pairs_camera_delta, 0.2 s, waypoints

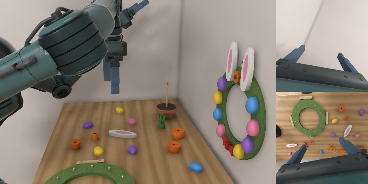R -76 -26 740, 0 94 33, -28 -32 91, 110. L 10 -363 1089, 78 -61 15, 32 18 -93, 110. Base. Camera 1317, 0 -94 -33

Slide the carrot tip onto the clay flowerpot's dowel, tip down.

R: position x=+0 y=+0 z=+0 | L: position x=+29 y=+54 z=-1 rotation rx=+1.6 ry=+0.0 rz=+7.5 | base forward=+0 left=+0 turn_left=+0.0
